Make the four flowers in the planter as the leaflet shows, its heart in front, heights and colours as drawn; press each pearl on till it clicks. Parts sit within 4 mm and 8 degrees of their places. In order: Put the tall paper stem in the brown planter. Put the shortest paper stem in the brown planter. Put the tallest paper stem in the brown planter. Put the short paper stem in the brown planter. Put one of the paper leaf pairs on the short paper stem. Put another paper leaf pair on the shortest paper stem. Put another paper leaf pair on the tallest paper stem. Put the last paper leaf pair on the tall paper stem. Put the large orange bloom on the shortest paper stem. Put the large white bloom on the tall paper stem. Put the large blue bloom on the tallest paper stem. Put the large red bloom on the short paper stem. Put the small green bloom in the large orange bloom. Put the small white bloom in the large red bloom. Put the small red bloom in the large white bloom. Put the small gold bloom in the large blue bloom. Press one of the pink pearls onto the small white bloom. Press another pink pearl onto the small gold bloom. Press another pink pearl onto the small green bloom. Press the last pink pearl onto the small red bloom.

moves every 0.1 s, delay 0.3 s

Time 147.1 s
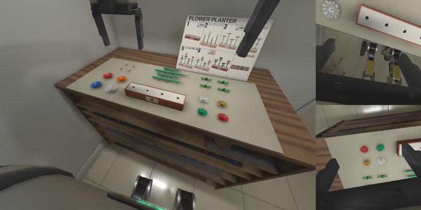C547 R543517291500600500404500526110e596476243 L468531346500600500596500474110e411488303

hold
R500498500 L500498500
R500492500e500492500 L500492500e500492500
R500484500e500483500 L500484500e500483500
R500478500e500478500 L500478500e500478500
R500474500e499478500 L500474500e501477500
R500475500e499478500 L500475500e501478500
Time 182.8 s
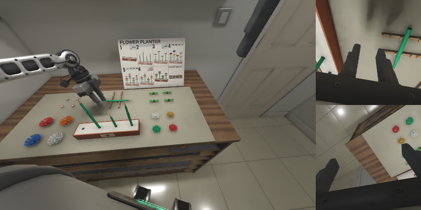C547 R543517291500600500404500526110e596476243 L426596345523597489509509599029e379530289

L506507518502496518500
L507507518502496518500
L507507517503496518500e530498526
L507508516503497517500e531498523
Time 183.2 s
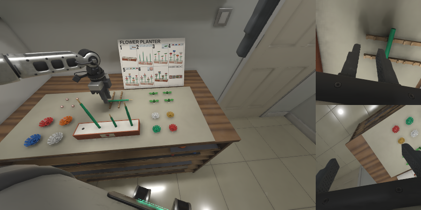C547 R543517291500600500404500526110e596476243 L429600352501600493502507600029e388529300

L506509514502498514500
L504511510501498510500
L501511505501499505500
L500509501
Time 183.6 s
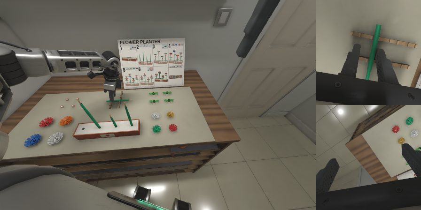C547 R543517291500600500404500526110e596476243 L432603360471596497494502600029e402529311

hold
hold
hold
R504505501500504500500 L500506499
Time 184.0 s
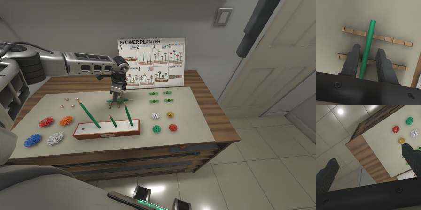C547 R543517291500600500404500526110e596476243 L433607363462593497492500600029e408531315

R508511503500509500500 L500511499
R513517505500514500500 L500511500
R517521505500518500500 L500507500500500500472
R518522505500519500500e509506493
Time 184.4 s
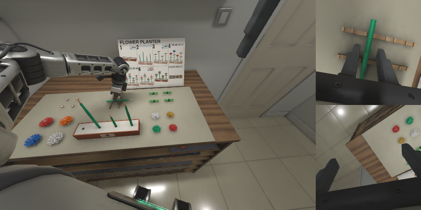C547 R543517291500600500404500527110e596476243 L434608363463593497492500600029e408532315

R518522506500519500500
R518522506500520500500 L500492500500500498500
R518523506500520500500 L501482500499501495500
R518523505500519500500 L503475500499502489500
